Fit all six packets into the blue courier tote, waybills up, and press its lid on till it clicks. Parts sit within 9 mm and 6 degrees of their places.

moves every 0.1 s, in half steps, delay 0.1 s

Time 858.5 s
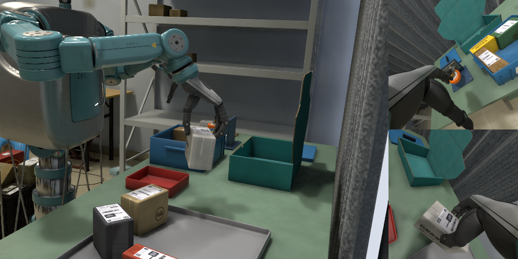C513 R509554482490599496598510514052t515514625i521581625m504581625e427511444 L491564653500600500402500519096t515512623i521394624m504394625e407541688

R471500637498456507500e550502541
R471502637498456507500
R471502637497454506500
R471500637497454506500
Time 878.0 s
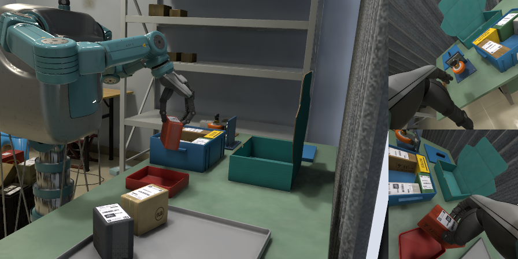C513 R490556526485599494597516518037t515520624i521572625m504573626e426514465 L486564667500600500402500521096t515512623i521394624m504394625e402541703

R499500633498534507500
R499498633500534508500e576496620
R501500635500532508500e565494628
R501500635501532507500i499492499m500494498e553490633
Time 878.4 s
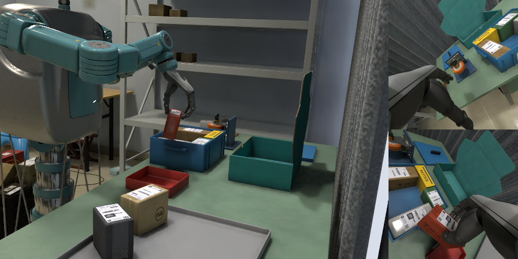C513 R490556554478598497597522494037t515520624i521572625m504573626e444515487 L486564667500600500402500521096t515512623i521394624m504394625e402541703

R499500633501532507500e542474632
R501498629501532507500e530452632
R500500613500528506500e517446620
R500500592501522504500e504462596
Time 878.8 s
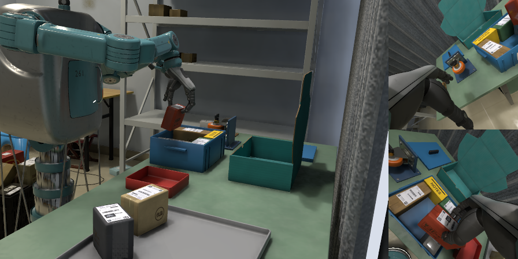C513 R490556581472596503592527472037t515520624i521572625m504572625e453510515 L486564667500600500402500521096t515512623i521394624m504394625e402541703

R500504557503514503500
R500508527
R500508508
hold
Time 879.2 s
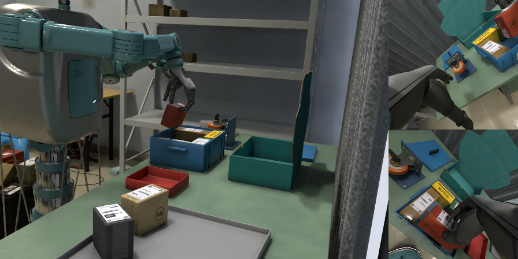C513 R490558592471595506589529464037t516520624i521572625m504572625e453505530 L486564667500600500402500521096t515512623i521394624m504394625e402541703

hold
hold
R501502499501500499500
R501508499506498497500
R501520499
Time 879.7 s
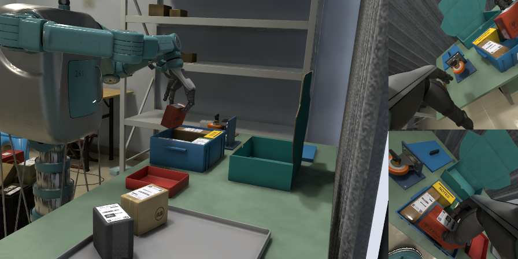C513 R490558592471596506589529465037t516520624i521572625m504572625e453506530 L486564667500600500402500521096t515512623i521394624m504394625e402541703

R501528499
R500526500
R501518501
R503510503
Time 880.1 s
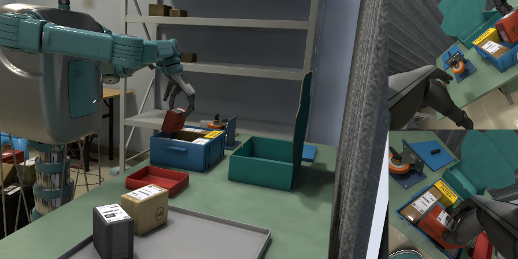C513 R490563592472596508590529466037t516520624i521572625m504572625e453509528 L486564667500600500402500521096t515512623i521394624m504394625e402541703

R501508504
R501510504
R500514500
R499520496504500499500
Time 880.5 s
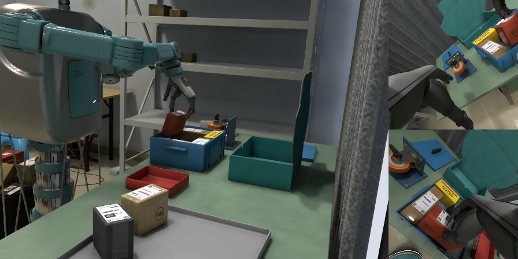C513 R491565593472596508590529466037t516520624i521572625m504572625e453510529 L486564667500600500402500521096t515512623i521394624m504394625e402541703

R497526494506500497500
R497518494
R499506499501500499500
R500500500
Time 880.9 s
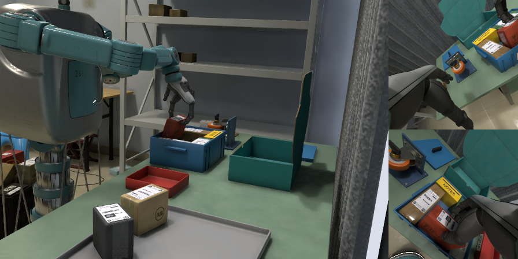C513 R490570592473596510590529467037t516520624i521572625m504572625e453513527 L486564667500600500402500521096t515512623i521394624m504394625e402541703

hold
hold
R500512500
R500526500
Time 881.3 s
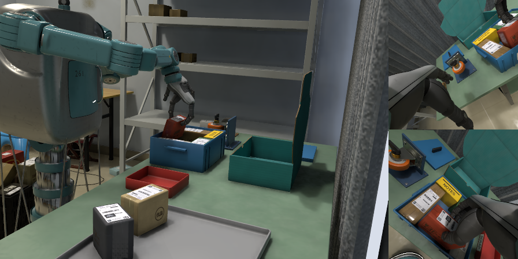C513 R490570592474596511590528467037t516520624i521572625m504572625e453513527 L486564667500600500402500521096t515512623i521394624m504394625e402541703

R499542501
R499552501
R499550501501500501500
R500542500e491532505
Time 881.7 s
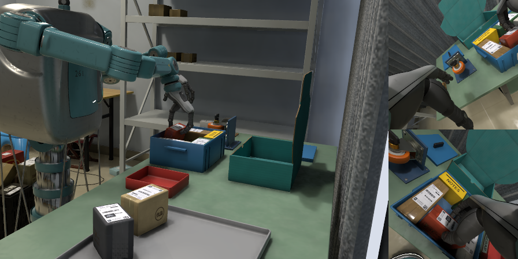C513 R490580592473596510590529467037t516520624i521572625m504572625e452518527 L486564667500600500402500521096t515512623i521394624m504394625e402541703

R500530500t499513498m501494498e491528505
R497522500t499510499i500494499m501495499e494518503
R499512501t500503500i500498500m500498500
Rt501500500i500501500m499501500
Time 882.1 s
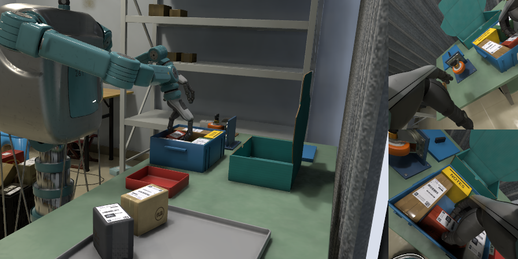C513 R490586592473596511590529467038t515519625i521572625m505572625e450523528 L486564667500600500402500521096t515512623i521394624m504394625e402541703

Rt501500500i500502500m499502500
Rt501499500i500503500m500503500
Rt500498500i500503500m500503500
hold
hold
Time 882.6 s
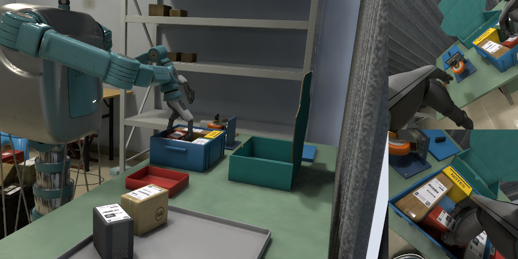C513 R490586592473596511590529467043t515517625i521575626m504575625e450523528 L486564667500600500402500521096t515512623i521394624m504394625e402541703

hold
hold
R503486497
R507470496
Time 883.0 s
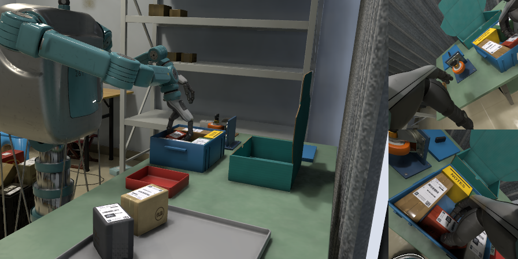C513 R490586592473596511590529467045t515516625i521576626m504576625e450523528 L486564667500600500402500521096t515512623i521394624m504394625e402541703

R507448496
R505434493i500501500
R497420467499496499500t500501500
R493418436497490497500t500499500i500502500m500502500
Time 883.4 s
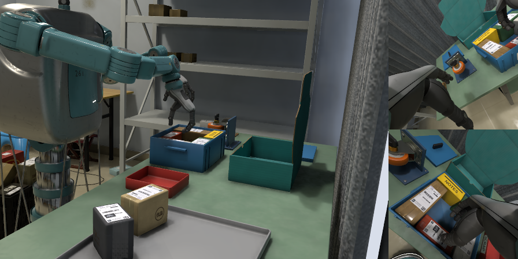C513 R491574591473596511590529467045t515516625i521577626m504576625e451519527 L486564667500600500402500521096t515512623i521394624m504394625e402541703

R486444402499484496500t500493500i500508500m500508500e501470394
R482478379499480496500t500489500i500511500m500512500e485484370
R481498369497480494500m500509500e468494364
R481502366497480494500e455496368
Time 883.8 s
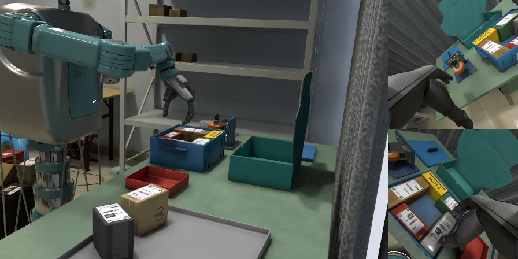C513 R488565569476597507594525478062t515509625i521586626m504586626e451513506 L486564667500600500402500521096t515512623i521394624m504394625e402541703

R479502367497480494500e442494371
R481500369499480496500e431492379
R482498367499480496500e418490386
R482500367499480496500e407490395
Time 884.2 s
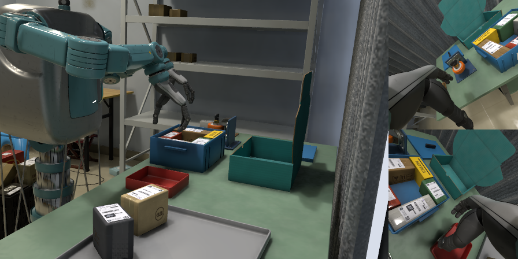C513 R484565541480598503598520492067t515505625i521588626m504588626e439512479 L486564667500600500402500521096t515512623i521394624m504394625e402541703

R479502367499480493500e398488406
R479500367499480493500
R479500367500480494500
R482500367500480494500
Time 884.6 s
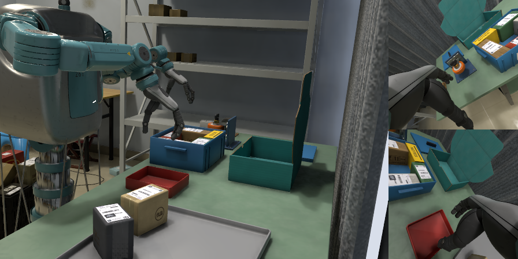C513 R480565513485599500599515507068t515505625i521588626m504588626e418510458 L486564667500600500402500521096t515512623i521394624m504394625e402541703

R481502366500480494500
R481500366500478494500
R481500366500478494500
R482500367500480494500
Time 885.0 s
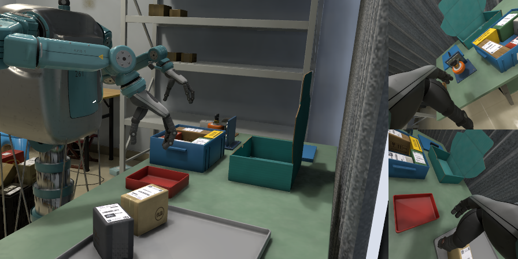C513 R476565485489599499597511522068t515505625i521588626m504588626e396507449 L486564667500600500402500521096t515512623i521394624m504394625e402541703

R482500367500480494500
R481500366500478494500
R479500367502478493500
R481500369502478493500e494494500
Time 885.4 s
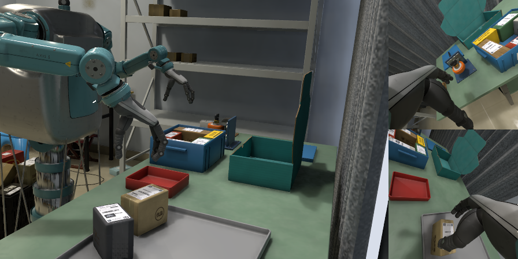C513 R473565457494600498593506535068t515505625i521588626m504588626e384505447 L486564667500600500402500521096t515512623i521394624m504394625e402541703

R482500367502478493500
R484504372500480494500
R484528393500482494500
R488548419500486497500
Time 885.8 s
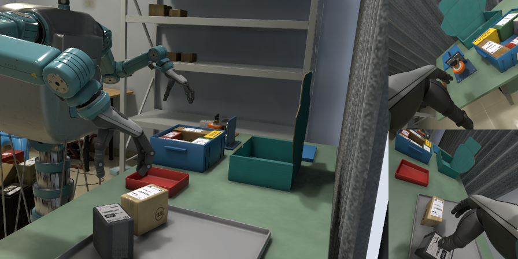C513 R469566431499600500587501549068t515505625i521588626m504588626e386506447 L486564667500600500402500521096t515512623i521394624m504394625e402541703

R494552452499492499500
R498542480
R497524494
R499510499
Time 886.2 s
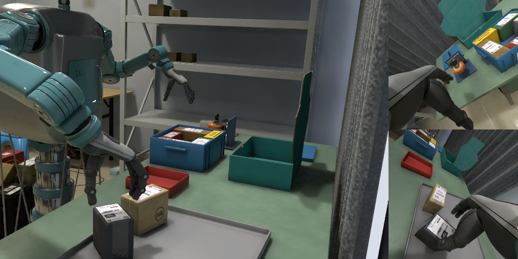C513 R468575422500600500585500553068t515505625i521588626m504588626e395511449 L486564667500600500402500521096t515512623i521394624m504394625e402541703

hold
hold
hold
R499508499
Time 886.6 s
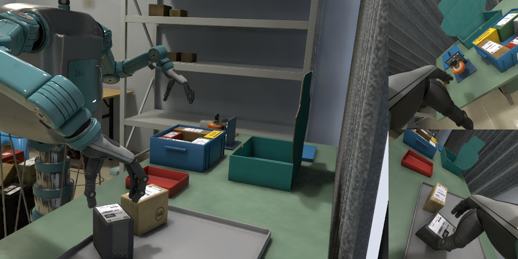C513 R468576422500600500585500553068t515505625i521588626m504588626e395512449 L486564667500600500402500521096t515512623i521394624m504394625e402541703

R499518499
R499530499501502499500
R500534500t500502500i500498500m500497500
R499530499i500499500m500499500
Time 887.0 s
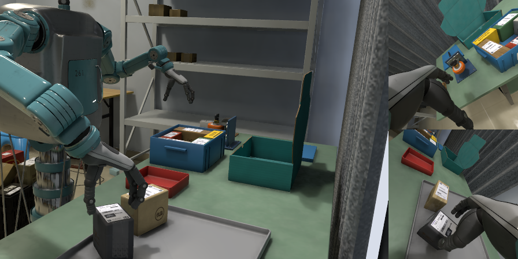C513 R468580422501600500585499552067t515505625i521588626m504588626e396513450 L486564667500600500402500521096t515512623i521394624m504394625e402541703

R500522500t500506500i500496500m500498500
R500514500t500499500i501500500
Rt500504500i500497500m500497500
Rt500499500i501500500m500499500
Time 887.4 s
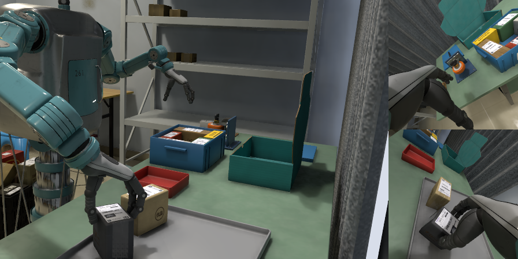C513 R468584422501600500585499552062t515508625i521586626m504586626e398516451 L486564667500600500402500521096t515512623i521394624m504394625e402541703

Rt500501500i500498500m500497500
Rt500506500i500495500m500495500
Rt500509500m500495500
Rt500503500i500495500m500499500
Ri500499500m500499500
Rt500506499i500496499m500497499
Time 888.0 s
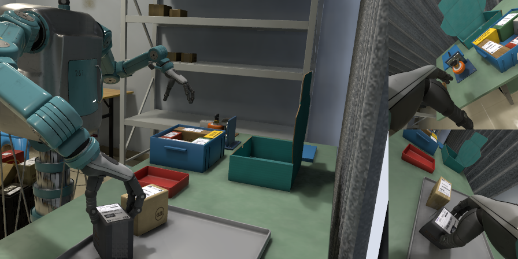C513 R468584422501600500585499552055t515512625i521581626m504582626e398516451 L486564667500600500402500521096t515512623i521394624m504394625e402541703

Rt501512499i500493499m500495499
Rt501513499i499492500m500495499
Rt500514498i499491499m500493499
hold
Ri500491499
hold
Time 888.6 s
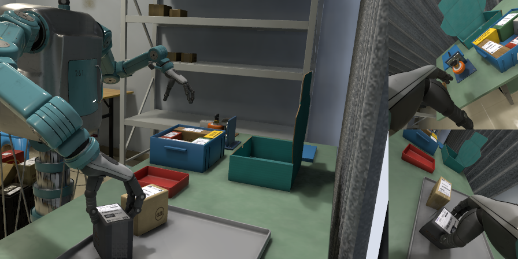C513 R467584422501600500585499552052t515513624i521580625m504580625e398516451 L486564667500600500402500521096t515512623i521394624m504394625e402541703

hold
R500482500
R501458501
R501422507500498500500
R503396519e467450484
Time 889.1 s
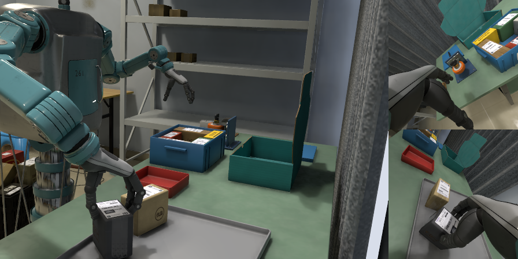C513 R468580422501600500585499552052t515513624i521580625m504580625e396514450 L486564667500600500402500521096t515512623i521394624m504394625e402541703

R509386543499496501500e462448485
R512396573500492503500e468460489
R519426601500488503500e478474493
R524458621500486503500
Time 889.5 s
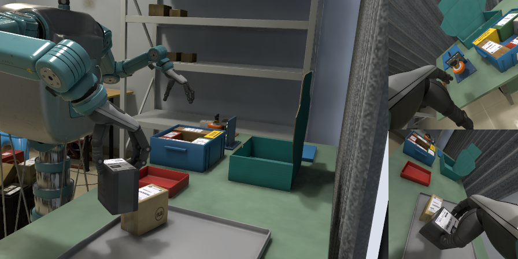C513 R469559431500600500583501555052t515513624i521580625m504580625e389505447 L486564667500600500402500521096t515512623i521394624m504394625e402541703

R528482634498484504500
R527494637498484504500
R527500637500484503500
R526500636500484503500
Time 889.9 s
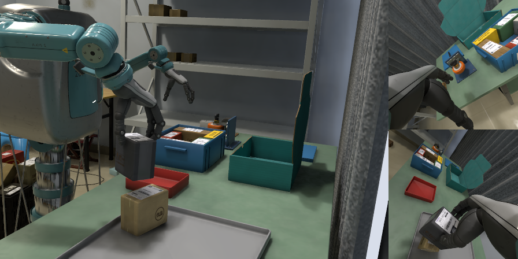C513 R474553457497600497577504564052t515513624i521580625m504580625e389503447 L486564667500600500402500521096t515512623i521394624m504394625e402541703

R526500636500484503500e553500511
R527500637500484503500e563498516
R526500636498484504500
R526500636498484504500
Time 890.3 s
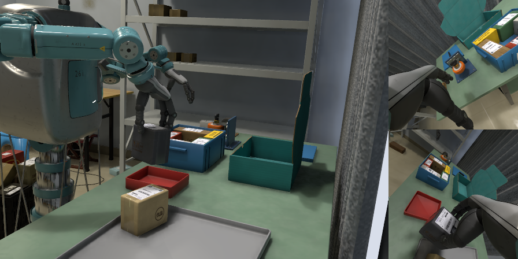C513 R480554486495600496569506572052t515513624i521580625m504580625e399504449 L486564667500600500402500521096t515512623i521394624m504394625e402541703

R526500636497484503500
R526500636499484501500e588498547
R526500636499484501500e592494557
R526500636497484503500
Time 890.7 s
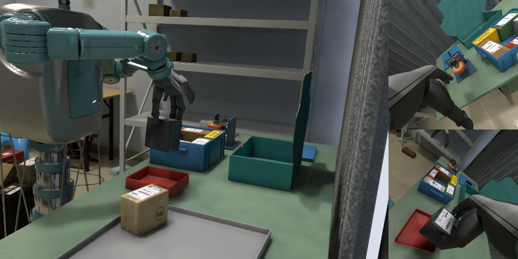C513 R485554514493599493560510579052t515513624i521580625m504580625e417504457 L486564667500600500402500521096t515512623i521394624m504394625e402541703

R526500636497484503500
R526500636499484501500
R526500636499484501500e580496597
R526500636497484503500e571494605
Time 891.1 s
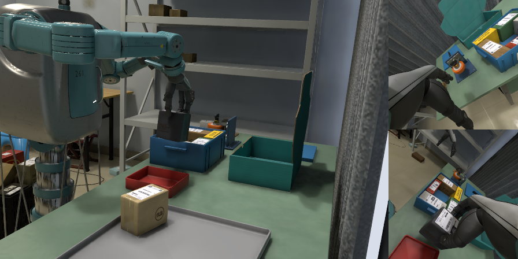C513 R491554542492599490550513586052t515513624i521580625m504580625e436504473 L486564667500600500402500521096t515512623i521394624m504394625e402541703

R526500636497484503500e564494618
R525500634499486501500e552498623
R521500619499488501500e538500617
R518502597497488500500e525502602
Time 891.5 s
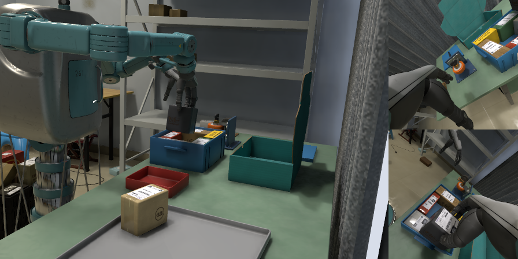C513 R496554571490599487540516590052t515513624i521580625m504580625e450503498 L486564667500600500402500521096t515512623i521394624m504394625e402541703

R511506560e512502564
R506508530501496499500
R502506509
hold
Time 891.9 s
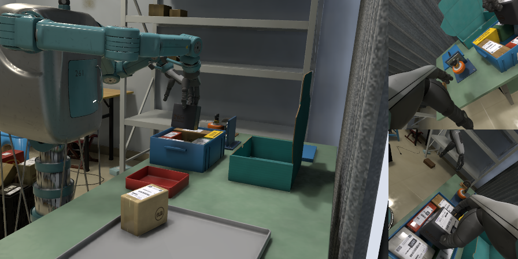C513 R499556585491598485534517592052t515513624i521580625m504580625e453504513 L486564667500600500402500521096t515512623i521394624m504394625e402541703

hold
hold
R500516500500502500500
R500530500
